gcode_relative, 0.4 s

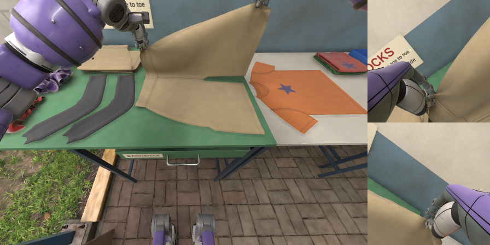R 705 -232 1094, 26 0 -97, 97 1 26, 0, tips 14 50 119, 20 59 126, 3 57 125, -12 52 122. L 713 159 969, 26 0 -97, -97 0 -26, 0, tips 20 -48 121, 25 -61 126, 5 -53 123, -12 -51 122. Base. Head 0 55. Camera 185 0 1196, 57 0 -82, 0 -100 0

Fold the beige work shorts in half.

T1 G91 G1 X0.1 Y0.0 Z-1.1
T2 G91 G1 X0.1 Y-0.2 Z-1.0
